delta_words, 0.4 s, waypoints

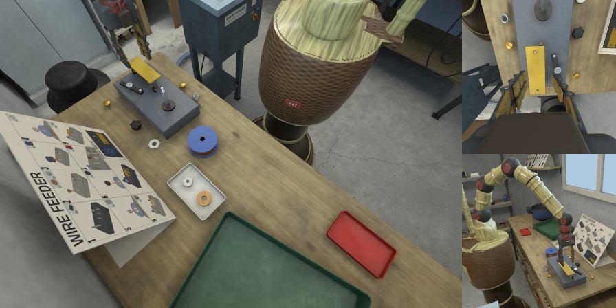R -306 518 607, -2 100 0, -69 -2 -72, 59. Camera 1438, 2 90 44, 100 -2 0

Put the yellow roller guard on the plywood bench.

R right 6 down 12 away 4 tipright 1
